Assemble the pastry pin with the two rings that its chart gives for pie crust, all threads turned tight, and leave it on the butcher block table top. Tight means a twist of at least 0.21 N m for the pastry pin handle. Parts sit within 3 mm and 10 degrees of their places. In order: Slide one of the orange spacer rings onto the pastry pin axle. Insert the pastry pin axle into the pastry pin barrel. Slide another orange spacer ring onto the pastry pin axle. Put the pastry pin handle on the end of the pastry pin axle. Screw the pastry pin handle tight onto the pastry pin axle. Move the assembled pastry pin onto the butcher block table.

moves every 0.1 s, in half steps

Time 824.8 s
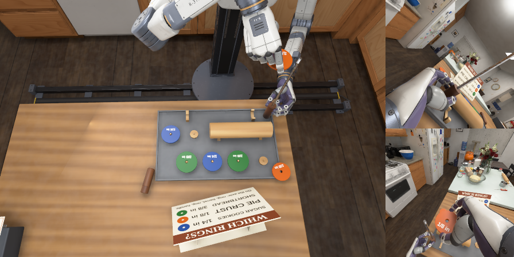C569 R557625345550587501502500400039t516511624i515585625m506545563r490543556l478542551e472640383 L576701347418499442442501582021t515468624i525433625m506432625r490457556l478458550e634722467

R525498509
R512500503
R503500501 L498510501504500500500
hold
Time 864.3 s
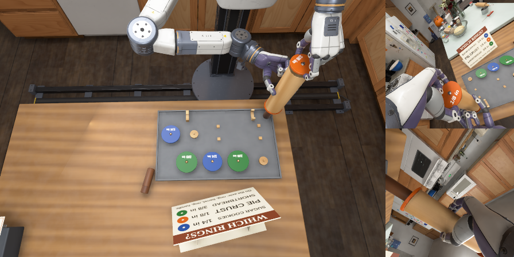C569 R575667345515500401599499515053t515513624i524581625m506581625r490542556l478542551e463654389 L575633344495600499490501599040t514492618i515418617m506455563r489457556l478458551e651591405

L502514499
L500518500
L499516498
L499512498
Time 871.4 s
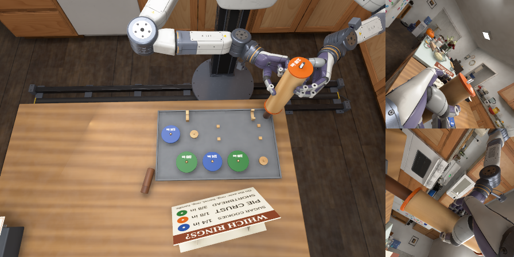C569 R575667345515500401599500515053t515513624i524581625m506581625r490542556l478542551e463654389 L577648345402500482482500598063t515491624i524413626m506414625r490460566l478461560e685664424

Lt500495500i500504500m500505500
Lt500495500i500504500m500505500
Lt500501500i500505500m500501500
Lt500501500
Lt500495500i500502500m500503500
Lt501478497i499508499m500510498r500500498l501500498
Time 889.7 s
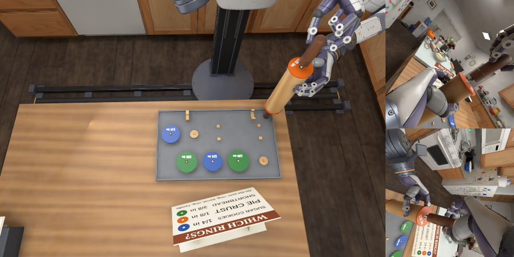C569 R577613346462577448587510451020t515527624i524562625m506563625r490543556l478542551e500607384 L576648345402501481481500598053t516486624i525418625m507418625r490457556l478458551e685665424

R499520498
R499516498
R499514498
hold
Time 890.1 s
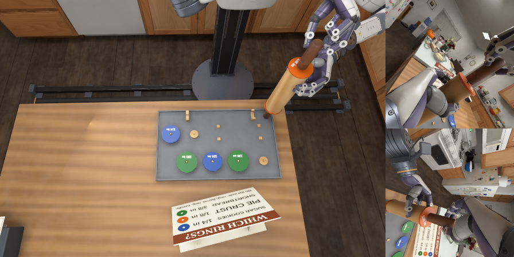C569 R577616346462577448587510451020t515527624i524562625m506563625r490543556l478542551e499609384 L576648345402501481481500598053t516486624i525418625m507418625r490457556l478458551e685665424

R501506497
hold
hold
R499504498
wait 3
Rt502512497i499493498m500495498
Rt500501500i500499500m500499500
Rt500498500i500502500m500502500
Rt500496500i500504500m500504500
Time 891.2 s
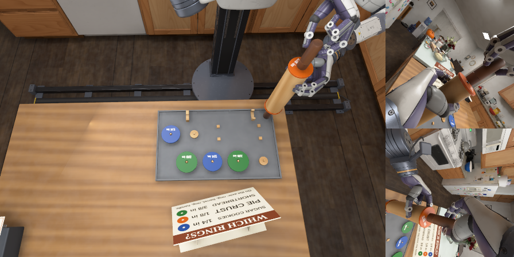C569 R577616346462577448587510451024t514525625i524564626m506565626r490543556l478542551e499609384 L576648345402501481481500598053t516486624i525418625m507418625r490457556l478458551e685665424

Rt500492500i500511500m500510500r500499502l500499501
Ri500512500m500509500r500500504l500500503 Lt501460487
Rt500497500i500507500m500506500r500499504l500499503
Rr500497504l501498506
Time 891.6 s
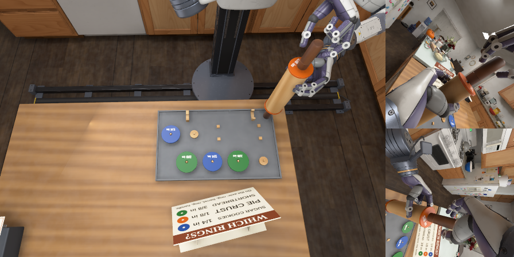C569 R577616346462577449587510451040t514519625i524575626m506574626r490542560l478541554e499609384 L576648345402501481481500598053t516486624i525418625m507418625r490457556l478458551e685665424

Ri500499500r500497504
Rr500499504l500500503
R499498498505500496500m500501500r500501503l500500502
R498498496513500490500i500501500r500500502
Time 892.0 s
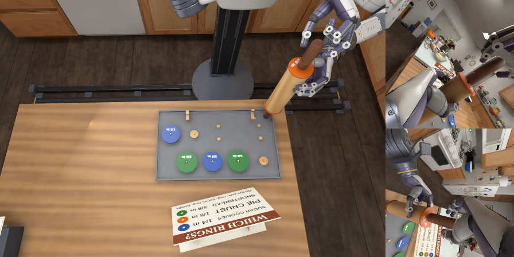C569 R577616346464579450587509451039t515520625i524574626m506574626r490541564l478540558e499609383 L577648345402501481481500598053t516486624i525418625m507418625r490457556l478458551e685665424

R496496495520500485500r500500502
R495494493527500482500
R495494493528500479500
R495496493530500479500
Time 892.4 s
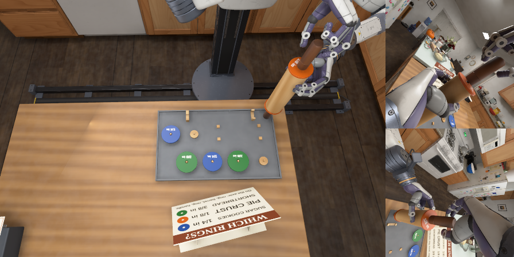C569 R576615345475590465588506453040t515520625i524575626m506575626r490540566l478539559e498612383 L576648345402501481481500598053t516486624i525418625m507418625r490457556l478458551e685665424

R495496493530500478500
R494494492530500479500
R494496492530500479500
R495496493530500479500
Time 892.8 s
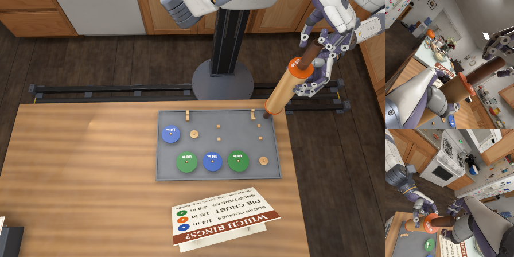C569 R576615345489598485589503454040t515520625i524575626m506575626r490540566l478539559e497615381 L576648345402501481481500598053t516486624i525418625m507418625r490457556l478458551e685665424

R495498493528500479500
R496498495523500483500
R497498497515500489500
R499500498508500494500
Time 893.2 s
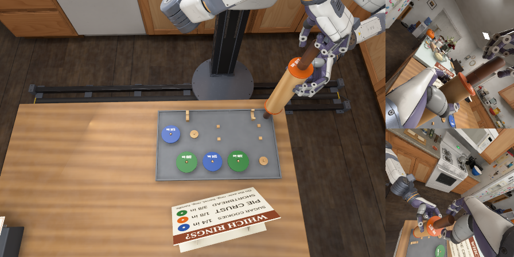C569 R575614345500600499589500454040t515520625i524575626m506575626r490540566l478539559e497619381 L576648345402501481481500598053t516486624i525418625m507418625r490457556l478458551e685665424

R499500498504486498500i500499500m500499500
R499500498500462500500
R501502497500434500500e518488501
R501502497500410500500e533472506
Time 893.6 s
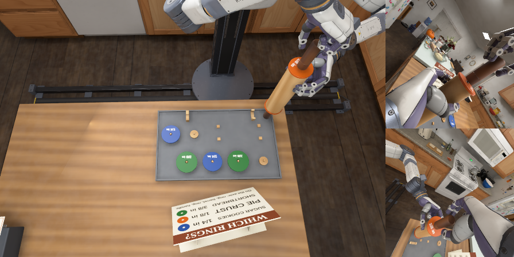C569 R575614345500600500599500484039t515520625i524574626m506574626r490540566l478539559e499619380 L576648345402501481481500598053t516486624i525418625m507418625r490457556l478458551e685665424

R501500497500406500500t500506500i500494500m500495500e547460513
R502502499500416500500e557458517
R502500499499442498500i500494500m500494500
Rt500505500i500494500m500494500
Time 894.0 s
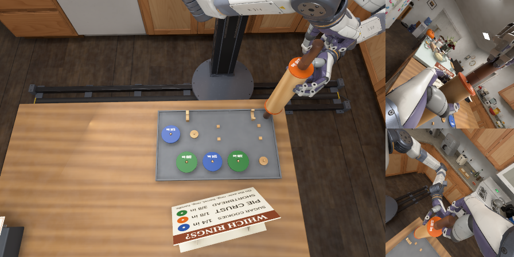C569 R575614345501600500594499535028t515525625i524568626m506568626r490540566l478539559e509611383 L577648345402500481481500598053t516486624i525418625m507418625r490457556l478458551e685665424

R497502499500492500500t500505500i500494500m500494500
Rt500505500i500494500m500494500
R499502498t500500499m500500499
Rt501507498i499497499m500496498r500500499
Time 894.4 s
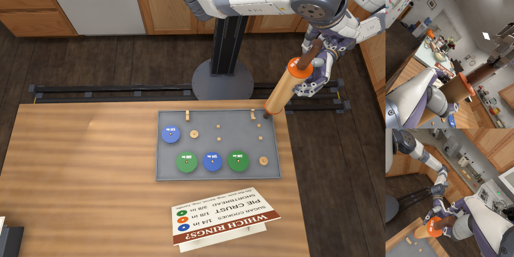C569 R575614345500600500593499536022t515527625i524563626m506566626r490540566l478539559e510611383 L576648345402501481481500598053t516485624i525418625m507418625r490457556l478458551e685665424

Rt501514496i498494498m500494497r500500497l501500498
Rt502517495m499492497
Rt501512497m499494498r500500497l501501497
R499500498500508500500r500500497
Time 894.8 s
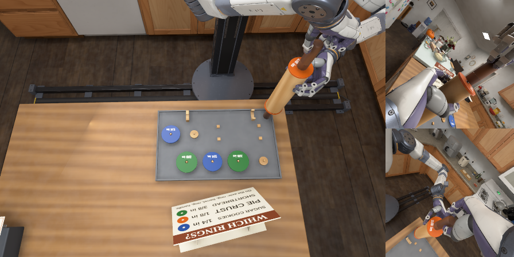C569 R575614345500600500594500535020t515529624i523563626m506565625r490540563l479540556e510611383 L576648345402501481481500598053t516485624i525418625m507418625r490457556l478458551e685665424

R499500498500540500500l500500498
R499500498500576500500r500500497l500500498e419512493
R497500499500604500500t502512497m500493498l500500498
R496500500500616500500t502514496i499493497m500492497r500500497l500501498
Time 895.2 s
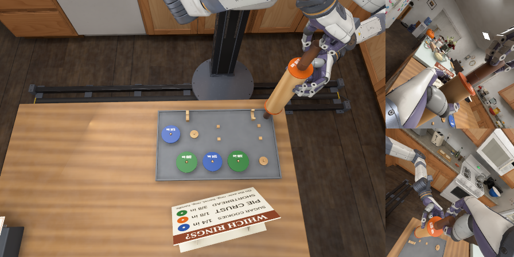C569 R575614345500600500598500481020t514529624i523563626m506565625r490540560l479540554e498613382 L576648345402501481481500598053t516485624i525418625m507418625r490457556l478458551e685665424

R500500500500620500500t502516495i499492497r500501497l500501498 L502504499500500500500
R504500498500620500500i499491497m500491497l500501498 Lt502460487i497522496
R504500498500620500500l500501498e496440526
R502500499500620500500r499501499
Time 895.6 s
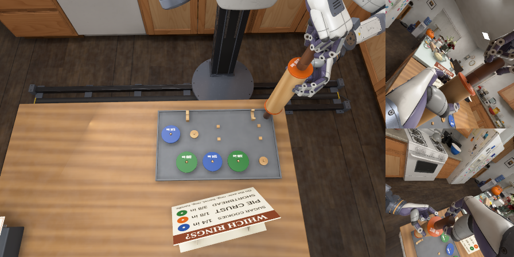C569 R575615345500600501553501415020t515529624i524563625m506565625r490541557l478541552e491605386 L576648345402500482482500598053t516485624i524418625m507418625r490457556l478458551e685665424

R500500500500622500500
R500500500500622500500t501511497i499494498m500494498r499501499e571440528
R502502499500620500500r500502499e587424546
R504502498501618502500e603420563
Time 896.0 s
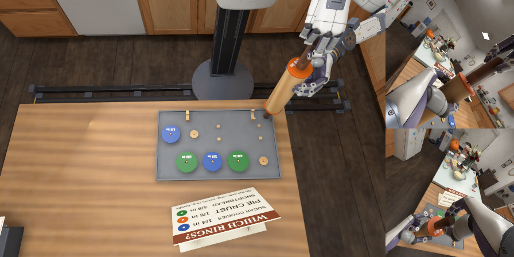C569 R575615345501600501472501404020t515529624i524563625m506565625r490543556l478542551e503592392 L576648345402500482482501598053t516486624i524418625m507418625r490457556l478458551e685665424

R501500497500614500500e614450553
R499500498500602500500t501509498i499496499m500496498
R498500496500570500500t500503500i500499500m500498500r500499500e579504516
R497500497501538502500t500499500i500501500m500501500
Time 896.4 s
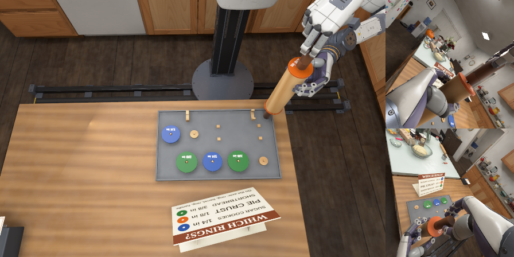C569 R575614344501600500422501437022t515528624i524563625m506565625r490543556l478542551e523586400 L576648345402500482482501598053t516486624i524418625m507418625r490457556l478458551e685665424

R497500499501514502500t500497500i500503500m500503500
R497500499500500500500t500496500i500505500m500506500e502496506
R499500498500474500500t500494500i500509500m500507500r500499504l500499504
R499500498500446500500t500494500i500507500l500499503
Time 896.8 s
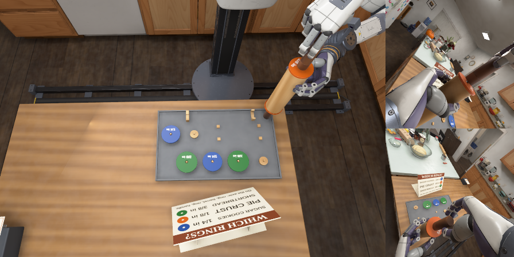C569 R575614344500600500427501432033t515522624i524570625m506571625r490542558l478541553e524585401 L577648345402500481481501598053t516486624i524418625m507418625r490457556l478458551e685665424

R499502498500416500500t500497500i499504500m500502500r500499507l501498506
R497500499499398498500r500499505l500499503e389494484
R497500499499386498500t500501500r500499505l500500503
R500500500501384497500l500500502
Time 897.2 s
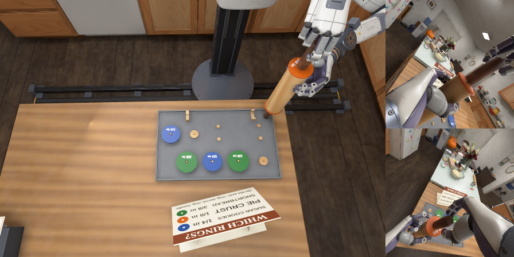C569 R575614345500600500489501401037t515521624i523573625m506572625r490540564l478540557e504584398 L576648345402500481481501598053t516486624i524418625m507418625r490457556l478458551e685665424

R502500499499384498500r500500502e405544471
R501502497499386498500
R501500497499386498500l501500501
R501500497501386497500
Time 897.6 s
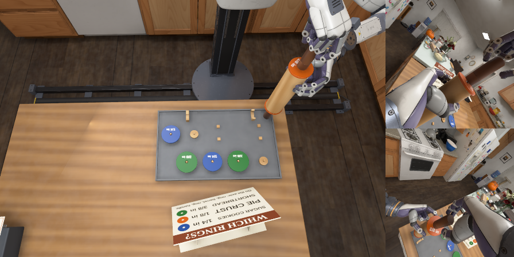C569 R575614345500600500563500422036t515521624i523573625m506572625r490540566l479540559e488595392 L576648345402500481481501598053t516486624i524418625m507418625r490457556l478458551e685665424

R501500497501386497500e496564465
R501502497499386498500l500499501
R501502497499386498500
R501502497500388500500t500505500i500496500m500495500
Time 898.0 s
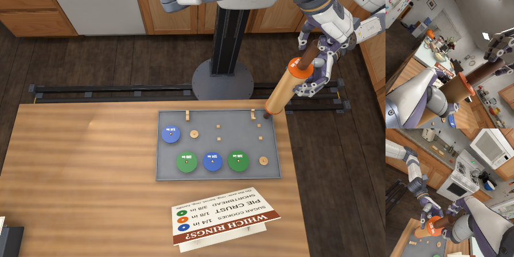C569 R575614344501600500600499491036t515521624i523573625m506572625r490540566l479539560e492607385 L576648345402500481481501598053t516486624i524418625m507418625r490457556l478458551e685665424

R502502499500402500500
R502502499500424500500t500505500i500495500m500495500
R500502500500456500500t500505500i500495500m500495500
Rt500504500m500500499
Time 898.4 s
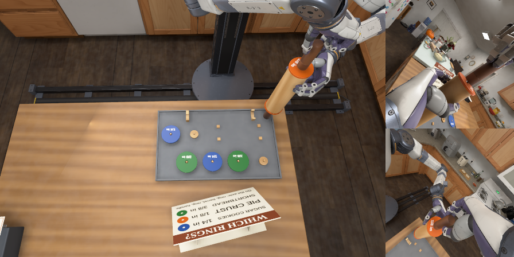C569 R575614344501600501594499535024t515527624i524567625m506567626r490540566l479539560e508608384 L577648345402500481481501598053t516486624i524418625m507418625r490457556l478458551e685665424

R497502499t500504500i500495500m500501500
Rt500502500i500501500
Rt501506498i500497499m500495499l500500499
Rt501511497i499494498m500492498r500500497l501500497
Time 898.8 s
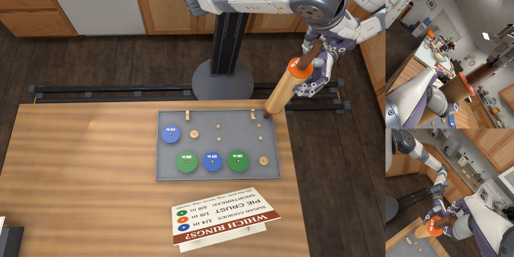C569 R575614344501600500594499535022t515530624i524566625m506567625r490540566l479539559e508608384 L576648345402500481481501598053t516486624i524418625m507418625r490457556l478458551e685665424

Rt501509497m500493498
Rt501510497m500493498r500500497
Rr500500497l501501497
R500500500500520500500e470498500
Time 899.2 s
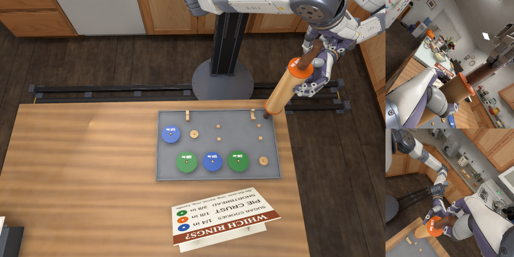C569 R575615344501600500594499534021t515530624i524565625m506566625r490540562l479539556e508608384 L576648345402500481481501598053t516486624i524418625m507418625r490457556l478458551e685665424

R500500500500558500500r500500497
R497500499500592500500t501512497i499494499r500500497l500500498
R496500500500610500500t502513496i499493498m499493497l500500498e407478516
R497500499500618500500t502515496i499492498m499492497r500501497l500500498
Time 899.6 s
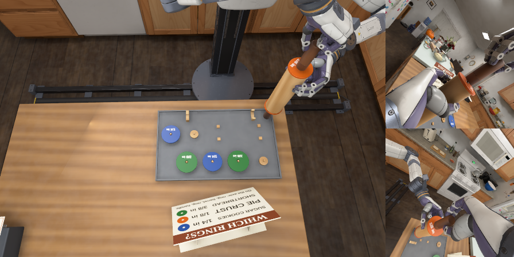C569 R574615344500600501596500472020t514530624i524565625m506566625r491540559l479540553e492607385 L576648345402500481481501598053t516486624i524418625m507418625r490457556l478458551e685665424

R502500499500620500500l500501498
R504500498500620500500e486432539
R504500498500620500500r499501499
R501500497500622500500
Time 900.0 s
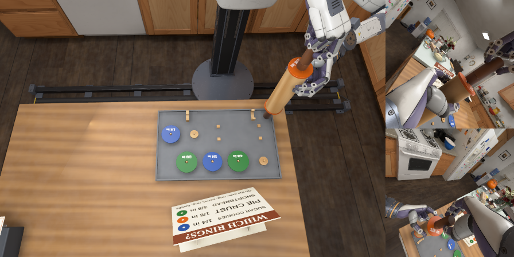C569 R575615345500600501543501410020t515530624i524565625m506565625r490541557l479541552e488594392 L576648345402500481481501598053t516486624i524418625m507418625r490457556l478458551e685665424

R499500498500622500500t502513496i499494498m500494498r499501499l500501499e573436538
R501500497500620500500t502510497i499495498m500495498r500501499
R501500497501620502500 Lt501460488i498521497
R501500497501616502500r500501499e617482524
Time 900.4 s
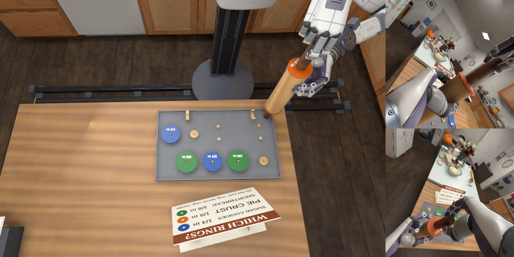C569 R575615344501600501462501407020t515529624i524565625m506565625r490542556l478542551e506584399 L576648345402500481481501598053t516486624i524418625m507418625r490457556l478458551e685665424

R501500497501608502500t502512497
R500500500499588503500t501506499i499497500m500498500
R500500500498554501500t500501500i500500501m500501500
R498500501500526500500t500498500i500502500m500502500
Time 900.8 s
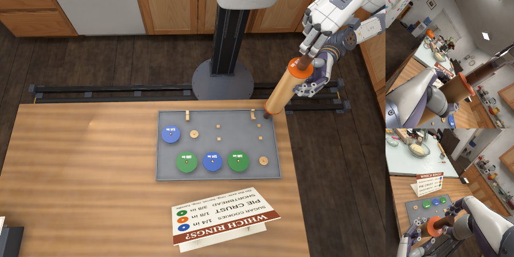C569 R575614344501600500421501439022t515528624i524565626m506565625r490543556l478542551e525585401 L576648345402500482482501598053t516486624i524418626m507418625r490457556l478458551e685665424

R497500499t500496500i500504500m500504500
R499500498501486502500t500494499i500507499m500506500r500498502l500499501
R501500497499460503500t500494500i500506500r500499504l500499503
R502500499500430500500i500503500r500497505l501498506e422480496
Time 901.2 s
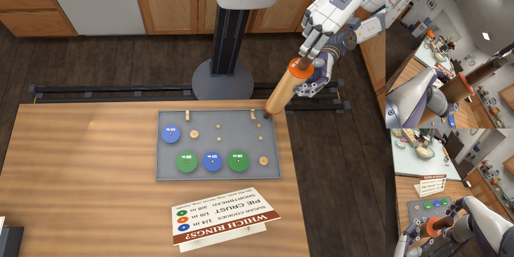C569 R575614344500600500431500427035t515522624i524572625m506571625r490541558l478541552e523585401 L577648345402500481481501598053t516486624i524418626m507418625r490457556l478458551e685665424

R500500500500406500500t500499500m500502500r500499506l500500504
R498500501499392498500l500499502
R498500501501386497500r500500504l500500502e384518478
R499502498501384497500r500501503
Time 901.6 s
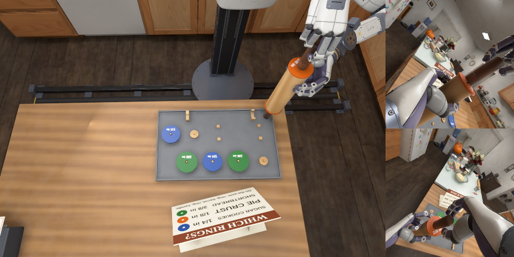C569 R575614345500600501498501400036t515521624i524572625m506572625r490540564l478540556e501584398 L576648345402500481481501598053t516486624i524418626m507418625r490457556l478458551e685665424

R501500497500384500500r500500502
R502500499499384498500r500500502l500500502e433560466
R502500499499386498500
R499500498501386497500
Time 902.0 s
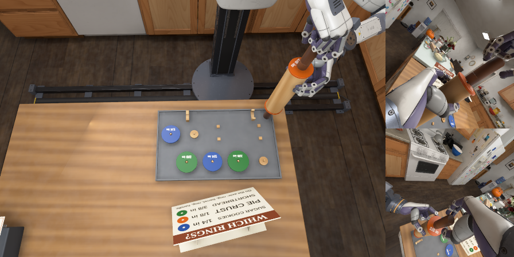C569 R575614345499600500570500429036t515521624i524572625m506573625r490540566l478540559e488595392 L576648345402500481481501598053t516486624i524418626m507418625r490457556l478458551e685665424

R498502496502386499500l501500501
R500502496502384499500
R504502498499384498500e565538474
R504502498499394498500t500504500i500496500m500496500
